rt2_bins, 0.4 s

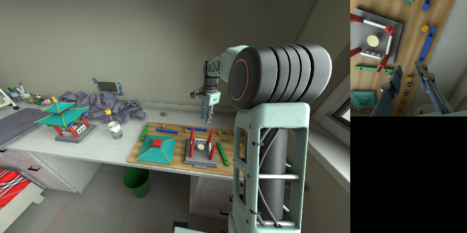R 569 55 178, 9 -6 -99, 84 54 4, 35. Base. Camera 6 148 589, 79 12 -59, 15 -99 0

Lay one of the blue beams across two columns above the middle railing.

0 158 144 85 136 137 73 191 128 128 128
